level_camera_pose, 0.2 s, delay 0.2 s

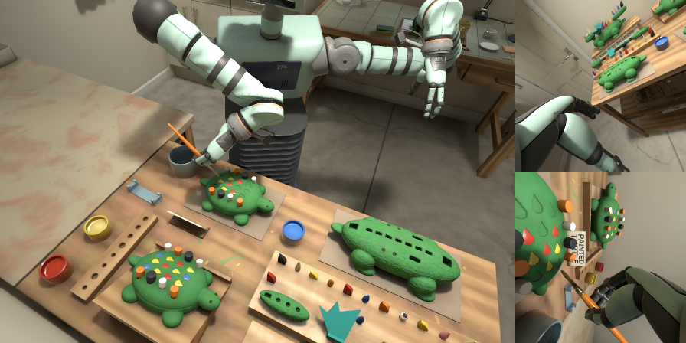R -131 500 495, -69 64 33, -43 0 -90, 8, tips 13 27 105, 20 47 105, 5 48 105. L 426 425 626, 0 100 0, -7 0 100, 81, tips 13 10 103, 18 -89 104, 3 -90 105. Base. Camera 632, 1 74 67, 100 -2 0
R467625374431564533457500410008t500500500i500500500m500500500 L607606407500600500493500600081t500500500i500500500m500500500 B500500500

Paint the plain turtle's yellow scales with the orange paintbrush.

R455625367427564525467500406000t501504500i500498500m500499499 L606606407
